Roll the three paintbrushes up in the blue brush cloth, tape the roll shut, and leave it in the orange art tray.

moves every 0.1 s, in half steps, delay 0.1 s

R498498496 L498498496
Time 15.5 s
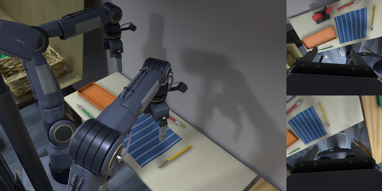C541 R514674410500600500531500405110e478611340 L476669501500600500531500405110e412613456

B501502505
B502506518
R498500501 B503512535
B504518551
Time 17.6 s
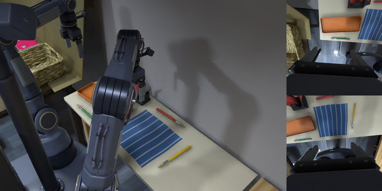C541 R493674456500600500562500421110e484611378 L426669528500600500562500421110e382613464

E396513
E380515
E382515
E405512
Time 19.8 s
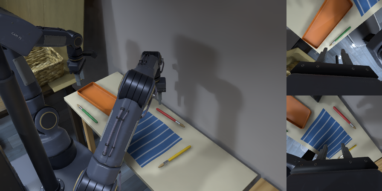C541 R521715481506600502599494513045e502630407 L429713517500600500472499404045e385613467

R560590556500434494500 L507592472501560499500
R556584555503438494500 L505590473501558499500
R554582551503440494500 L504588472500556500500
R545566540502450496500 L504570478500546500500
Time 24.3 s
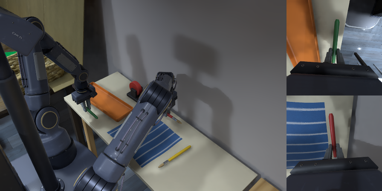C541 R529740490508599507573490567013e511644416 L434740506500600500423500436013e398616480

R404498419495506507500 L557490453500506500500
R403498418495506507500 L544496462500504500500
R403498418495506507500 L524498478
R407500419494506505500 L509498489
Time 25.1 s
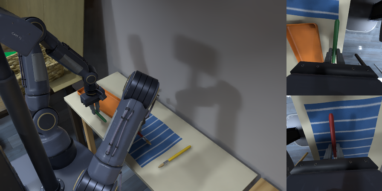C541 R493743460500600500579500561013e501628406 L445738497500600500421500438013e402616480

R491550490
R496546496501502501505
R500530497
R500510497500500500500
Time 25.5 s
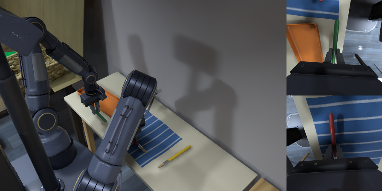C541 R491752459500600500579500561013e501632411 L445738497500600500421500438013e402616480

hold
R499498499
hold
hold
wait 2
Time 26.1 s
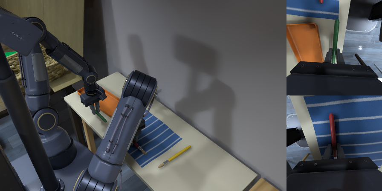C541 R492752459500600500579500561018e501632411 L445738497500600500421500438013e402616480

hold
L497498497
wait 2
L500498497
R500492497
R503466494
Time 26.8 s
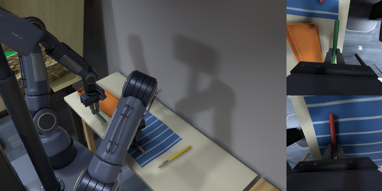C541 R492752459500600500579500561018e501632411 L445738497500600500421500438013e402616480

R509440492500504500527
R523440487500520500500
R536458480500538500500 L504498496
R549478474500552500500 L526500481
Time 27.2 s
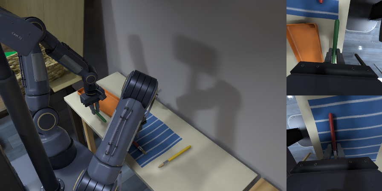C541 R495742457500600500584500554026e501626403 L445738497500600500421500438013e402616480

R557490470500560500500 L554500464
R559496470500562500500 L576500450
R561496469500562500500 L587500442
R561496469500560500500 L595500438
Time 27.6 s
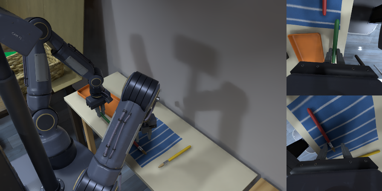C541 R508740451500600500600500509045e502624398 L459739488500600500421500439013e412617481

R561498469500560500500 L596502436
R562498470500560500500 L596502436
R559498470500560500500 L592502438
R561496469500562500500 L595500438
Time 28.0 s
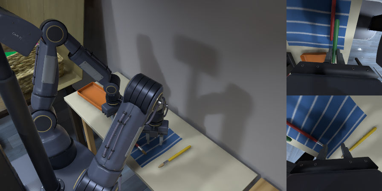C541 R520740445499600500594501467045e504624394 L479739475500600500421500438013e429620479

R561496469499562499500 L590504439
R562496470499560499500 L576514450
R559498470500560500500 L557526461
R552498474500554500500 L534538477
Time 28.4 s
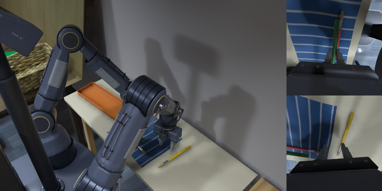C541 R533740438500600500571500430045e506624392 L494742464499600500421499438013e443625475

R541498479500542500500 L515544489
R522498488500524497500 L503546497
R507498496 L500542500500500500504
R499498499500500500500 L499526499
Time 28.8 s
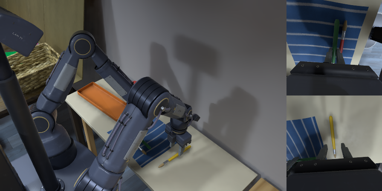C541 R539740436500600500555500417045e506624392 L497752463499600500421500438013e451630474

hold
hold
L499498501
hold
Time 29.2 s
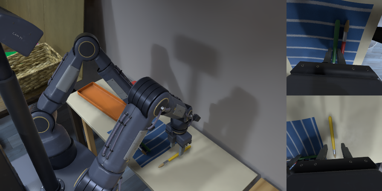C541 R539739436500600500556500417045e507624392 L497753463499600500421499439017e452631474

hold
hold
hold
hold
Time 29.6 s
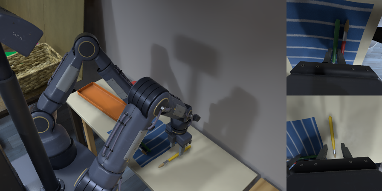C541 R539739436500600500556500417045e507624392 L497753463499600500421499439017e452631474

R497498500 L497500500
hold
hold
hold
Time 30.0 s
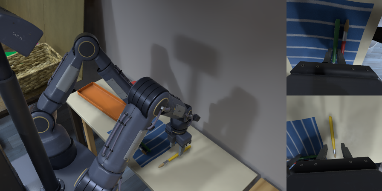C541 R539739436500600500556500417045e507624392 L497753463499600500421500439017e452631474

hold
hold
R496520501500500500497 L494464503
R494542503500498500500 L485434508500500497513
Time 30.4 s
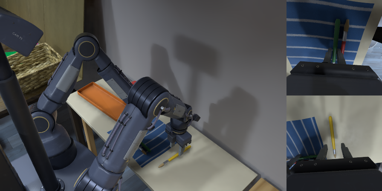C541 R539741436500600500556500417045e507625392 L496751463499600500421499439017e450630474

R491552502 L458428528
R494546503501498499497 L424452548
R496542501 L402470565
R497534500500500500497 L396486570
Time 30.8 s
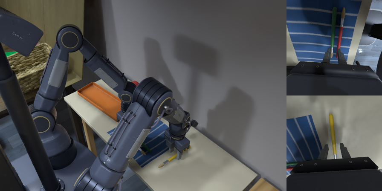C541 R538751436500600500557500418039e510629398 L484740472501600500421501439030e433622479

R499520499500500500500 L396492570
R499508499500500500497 L399492568
L417492554
R499500499500500500497 L436494542
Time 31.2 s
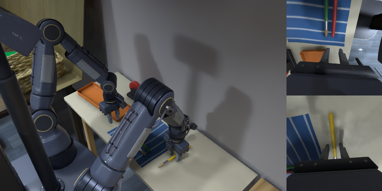C541 R538753436500600500557500418033e511631399 L464738486501600500421501438030e416618482

L465498521
R499500499500500500497
hold
R499500499500500500497
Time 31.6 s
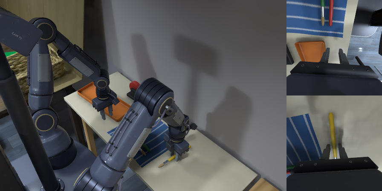C541 R538753436500600500557500418024e511631399 L460738488501600500421500439030e412618482

hold
R500502500500500500497
R500500500
R499500499500500500497
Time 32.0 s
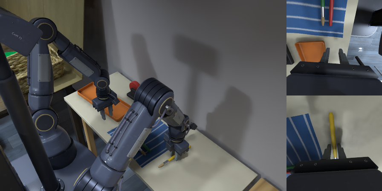C541 R538753436500600500557500418021e511631399 L460738488500600500421500439030e412618482

hold
R499500499500500500497
hold
R500500500500500500497
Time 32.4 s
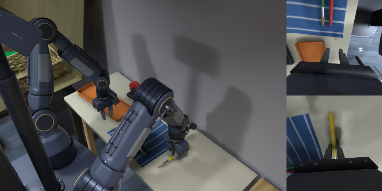C541 R538753436500600500557500418015e511631399 L460738488500600500421500439030e412618482

hold
hold
hold
R499468499
R496438501500498500500
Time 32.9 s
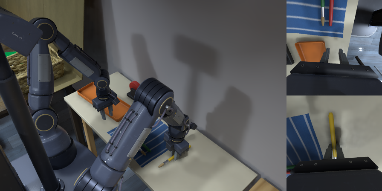C541 R538752436500600500557500418013e510630399 L460738489500600500421500439030e412618482

R485428511501486499500
R472446520500470500500
R462466529500454500500
R459484532500444500500
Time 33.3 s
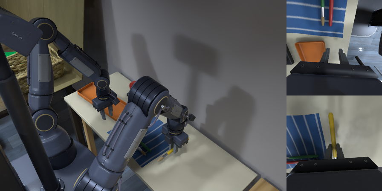C541 R533740440500600500571500430013e506624394 L460738488500600500421500439030e412618482

R452494536500438500500
R450498537500436500500
R450498540500438500500
R452498539500438500500
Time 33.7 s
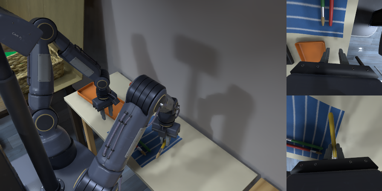C541 R524740448500600500595500467013e505625396 L460738488500600500421500439030e412618482

R452498539500438500500
R450500537500438500500
R450500537501440501500
R450498537501438501500
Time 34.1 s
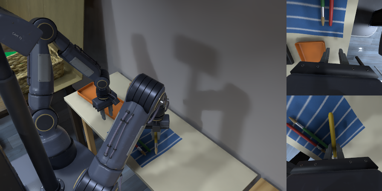C541 R515740456500600500600500506013e505627400 L460738488500600500421500439030e412618482

R452498539500438500500
R453500538501440499500
R460510531500448500500
R468520524500454500500
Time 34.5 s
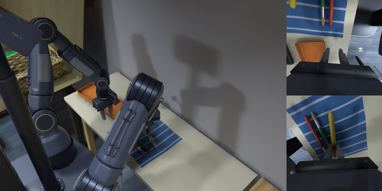C541 R505740464500600500588500547013e505630405 L460738489500600500421500439030e412618482

R478532515501474501500
R487542509503490500500
R494546500
R497542497500500500500
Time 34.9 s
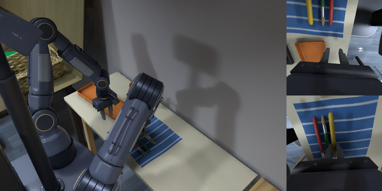C541 R501748467500600500579500561013e505635411 L460738489500600500421500439030e412618482

R492530491
R486516488500500500504
R488504490 L499498499
R493500493
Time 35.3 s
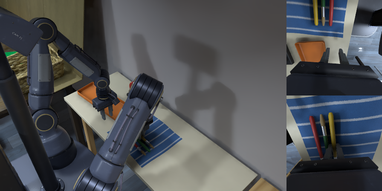C541 R500753466500600500579500561013e505636413 L460738489500600500421500439030e412618482

hold
hold
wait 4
R501500499
hold
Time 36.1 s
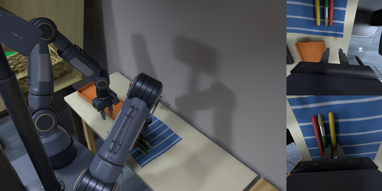C541 R499753465500600500579500561017e505636413 L460738489500600500421500439030e412618482

hold
hold
R498470491
R497446479500500500513 L502500493
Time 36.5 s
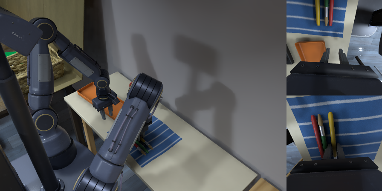C541 R500752465500600500579500561017e505635412 L460738489500600500421500439030e412618482

R495444447 L514504474
R492466418 L529510452
R492484402 L543516431
R489494402 L547518421e570506479
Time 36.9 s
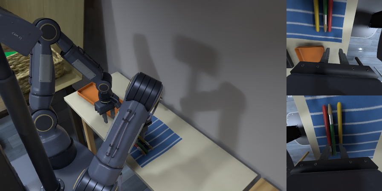C541 R498743451500600500579500561030e504626399 L465740480500600500421500439030e419618481

R491500416 L540516431
R493500436 L532512446500500500500
R496500466 L517506471
L506502489
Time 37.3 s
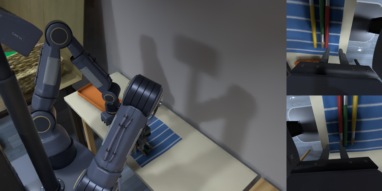C541 R497743438500600500579500561030e503622391 L472743469500600500421500439030e429619477

R499498499
hold
R499502499 L499502499
R499518499 L499518499
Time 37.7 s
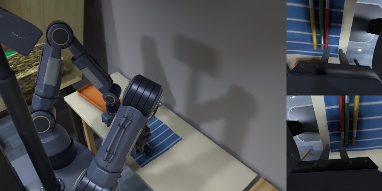C541 R497744438500600500579500561030e503622391 L472743469500600500421500439030e429619477

R500536500 L497536497
R501540499 L497538497
R500530500 L499530499
R499524499 L497526500
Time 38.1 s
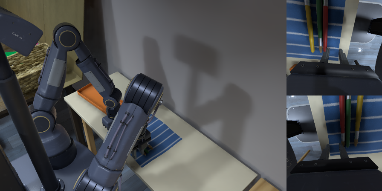C541 R497751438500600500579500561030e504625398 L472751469500600500421500439030e436623477

R499522499 L499522499
R499516499 L499514499
hold
hold
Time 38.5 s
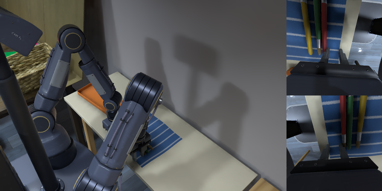C541 R497753438500600500579500561030e504626400 L472753469500600500421500439030e439624477

R499502499500500500497 L499502499500500500497
hold
hold
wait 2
R499500499500500500497 L500500500500500500497
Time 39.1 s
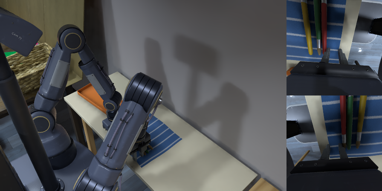C541 R497753438500600500579500561028e504626400 L472753469500600500421500439027e439624477

hold
R499502499500500500497 L497502500500500500497
hold
R499502499500500500497 L497500500500500500497
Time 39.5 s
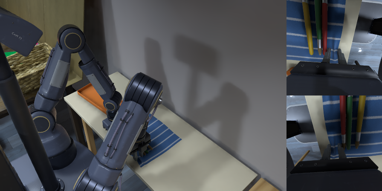C541 R497753438500600500579500561019e504626400 L472753469500600500421500439018e439624477

hold
R499500499500500500497 L499502499500500500497
hold
R499502499500500500497 L499500499500500500497
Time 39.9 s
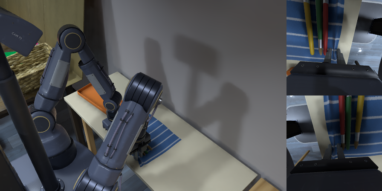C541 R497753438500600500579500561016e504626400 L472753469500600500421500439015e439624477

hold
R499500499500500500497 L499502499500500500497
hold
R499502499500500500497 L499500499500500500497
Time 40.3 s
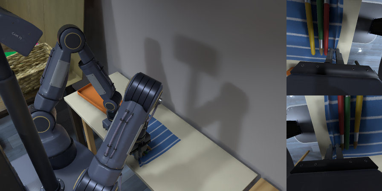C541 R497753438500600500579500561010e504626400 L472753469500600500421500439009e439624477

hold
R499500499500500500497 L499502499500500500497
hold
hold
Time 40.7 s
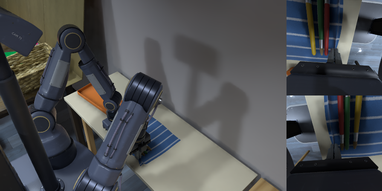C541 R497753438500600500579500561002e504626400 L472753469500600500421500439001e439624477

hold
hold
R499502499500500500507 L497502500500500500507
hold
R501492499 L500492500
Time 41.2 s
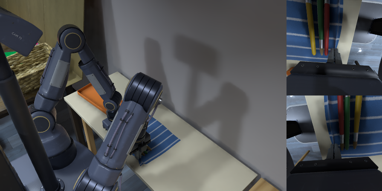C541 R497753438500600500579500561002e504626400 L472753469501600500421500439001e439624477

R503474500 L503474503
R508460506 L510462507
R515460513 L518460514
R526476520 L526474520
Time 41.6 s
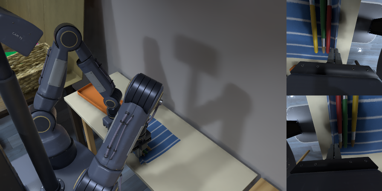C541 R498748439500600500579500561002e504624395 L473748470500600500421500439002e433622478

R530492524 L531490525
R532506523 L531506525
R527516521 L527516521
R518516514500500500528 L518516514500500500528
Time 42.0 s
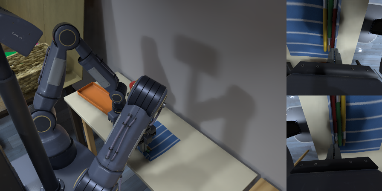C541 R505747444500600500579500561002e507627396 L480747476500600500421500439002e436624481

R508508506
L500500500
hold
hold
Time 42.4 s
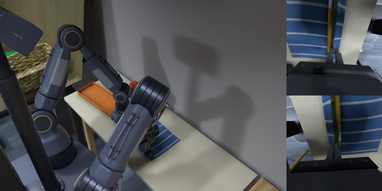C541 R506748445500600500579500561009e508628397 L481748476500600500421500439022e437625482

hold
hold
hold
hold
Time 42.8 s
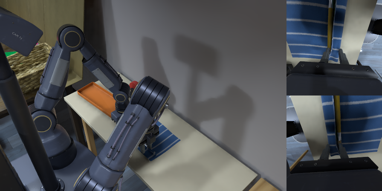C541 R506748445500600500579500561030e508628397 L481748476500600500421500439030e437625482

hold
hold
hold
hold
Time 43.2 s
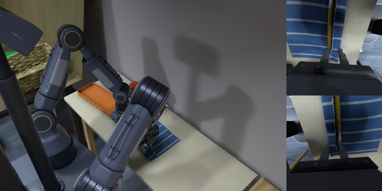C541 R506748445500600500579500561030e508628397 L481748476500600500421500439030e437625482

R522496518 L521496516
R544492536 L545492535
R562484549 L563482548
R570474555 L570474555
